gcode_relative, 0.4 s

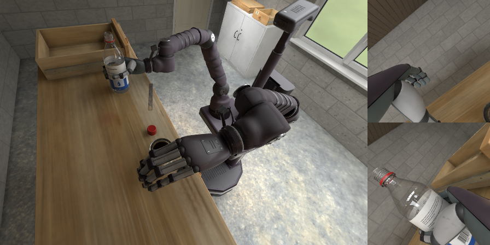R 745 -117 528, 84 54 -1, 54 -84 0, 28, tips 15 23 137, 21 67 139, 4 64 139, -13 70 135, -28 84 120. L 710 355 591, 64 -4 -77, -77 5 -64, 103, tips 15 17 140, 21 -101 141, 4 -101 141, -13 -101 136, -28 -104 121. Camera 770 497 973, -34 -52 -79, -90 43 10

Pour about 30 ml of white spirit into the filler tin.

T1 G91 G1 X2.6 Y30.7 Z20.8 A-5.7 B-1.4 C2.3 S13.4
T2 G91 G1 X-0.1 Y-0.3 Z0.1 A0.0 B0.0 C0.0 S103.3
